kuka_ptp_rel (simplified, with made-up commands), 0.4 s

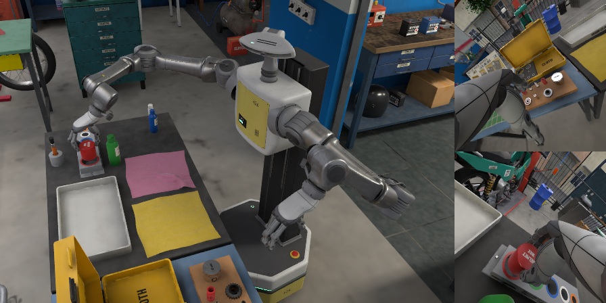R joints 73 66 -64 87 -117 67 -128, 720 -298 110, 1 0 -100, 99 -17 1, 55, tips 13 14 134, 25 86 135, 6 86 135, -11 79 131. L joints -25 76 60 131 89 -90 23, 381 556 245, 0 0 -100, -100 0 0, 104, tips 9 10 133, 25 -112 135, 6 -113 135, -11 -113 131. Torso joints 613. Base. Camera 930 1114 1108, -42 -67 -61, -86 51 3

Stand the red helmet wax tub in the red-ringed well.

R: PTP_REL {A1 -0.29, A2 -0.15, A3 -0.12, A4 0.06, A5 -0.34, A6 -0.28, A7 0.29}
R: GRIP(40.8)
L: PTP_REL {A1 -0.01, A2 -0.03, A3 0.08, A4 0.03, A5 0.03, A6 -0.04, A7 0.00}
